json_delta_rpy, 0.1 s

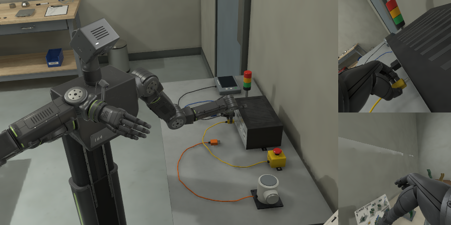R 452 -91 624, 52 66 -54, 85 -34 40, 81, tips 13 -10 103, 18 89 104, 3 90 105, -11 90 102, -24 88 86. L 93 742 63, 6 13 -99, 81 -58 -2, 13, tips 12 -25 105, 20 -51 106, 5 -52 105, -8 -36 47, -18 -35 43. Base. Camera 1172 -607 1224, -64 55 -54, 68 73 -6

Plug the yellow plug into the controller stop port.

{"left": {"position": {"x": 1.0, "y": 0.6, "z": -0.1}, "grip": 0.00, "index": {"index_x": 0.4, "index_y": -1.6, "index_z": 0.7}}}
